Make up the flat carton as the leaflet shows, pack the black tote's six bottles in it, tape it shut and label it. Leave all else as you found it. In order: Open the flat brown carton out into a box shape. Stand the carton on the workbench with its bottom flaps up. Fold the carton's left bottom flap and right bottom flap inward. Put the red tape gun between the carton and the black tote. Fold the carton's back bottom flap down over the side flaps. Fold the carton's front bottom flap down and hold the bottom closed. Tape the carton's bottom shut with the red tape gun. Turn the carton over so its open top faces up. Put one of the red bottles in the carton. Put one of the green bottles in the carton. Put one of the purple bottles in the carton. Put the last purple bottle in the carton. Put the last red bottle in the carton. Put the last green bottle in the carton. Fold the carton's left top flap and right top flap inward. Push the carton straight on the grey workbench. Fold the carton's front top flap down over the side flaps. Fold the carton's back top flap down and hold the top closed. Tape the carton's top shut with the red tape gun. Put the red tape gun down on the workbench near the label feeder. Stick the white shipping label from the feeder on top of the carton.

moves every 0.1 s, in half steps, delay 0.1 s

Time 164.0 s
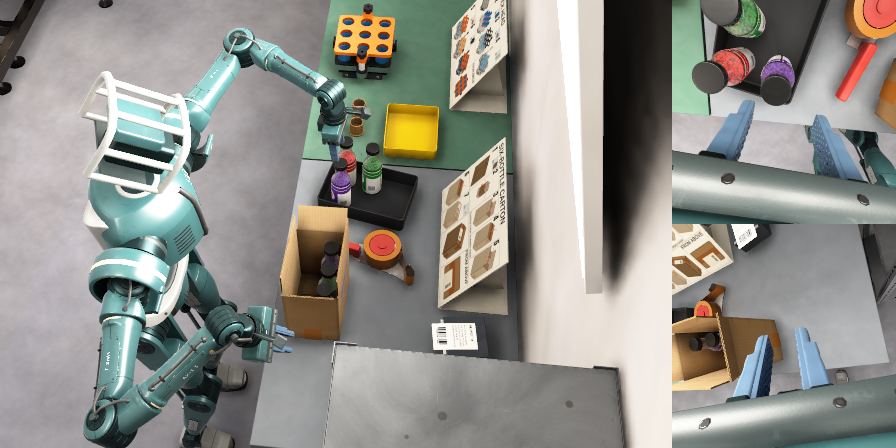C554 R467872441553581525490535407024e382859389 L494901605507600499485501401056e427845647

hold
hold
hold
L502524498
L503550497
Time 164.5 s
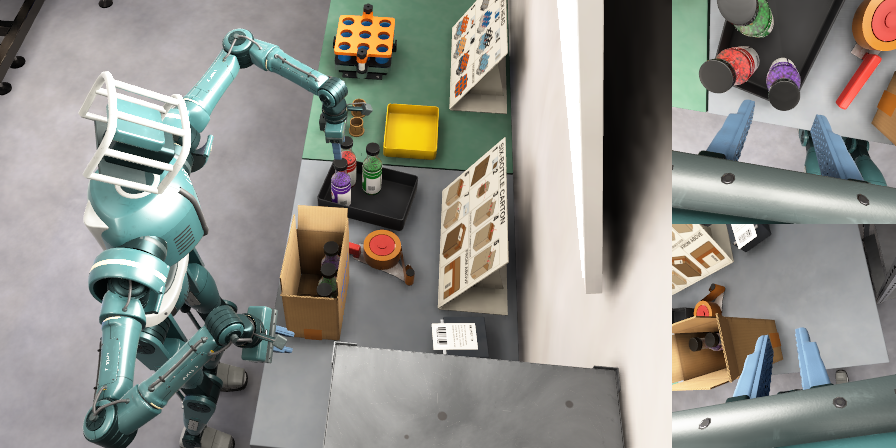C554 R467872441553581525490535407024e382859389 L494901606507600499487500401056e427845647

L502562498
L502560498
L500552498
L500542500
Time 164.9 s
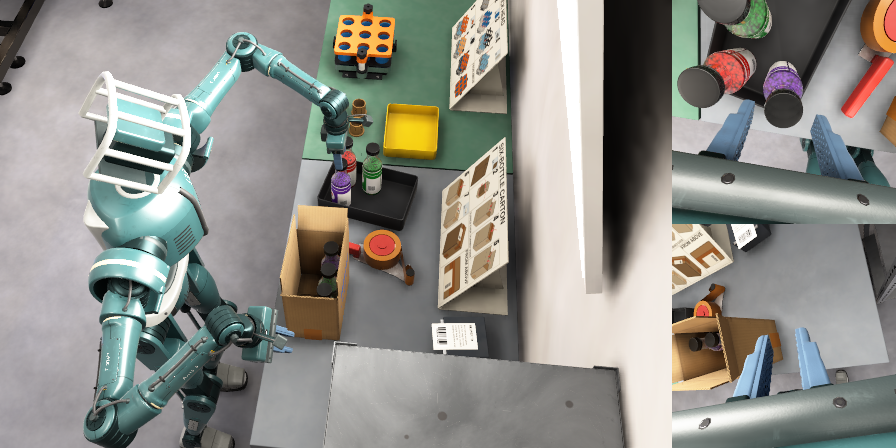C554 R467872441553581525490535407024e382859389 L494915606507600499487500401056e429849647

L500526500
hold
hold
L500498500500500500460
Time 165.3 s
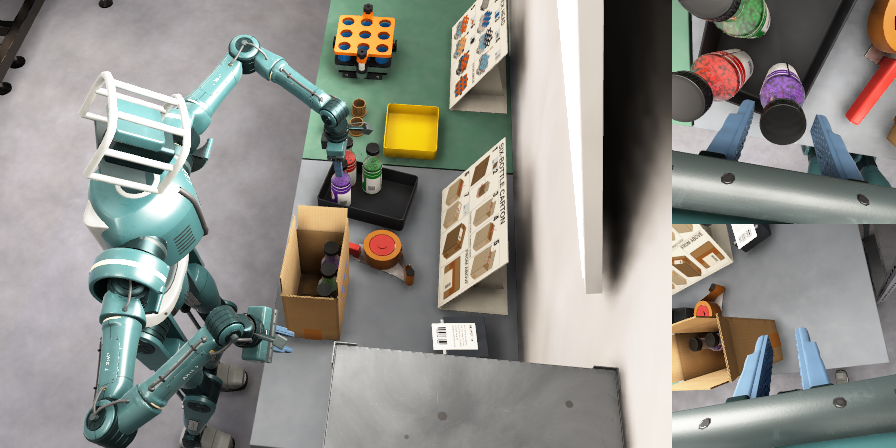C554 R467872441553581525490535407024e382859389 L495919606507600499487500401056e429850647

L500500500500500500460
L500500500500500500460
L500500500500500500460
L500500500500500500490
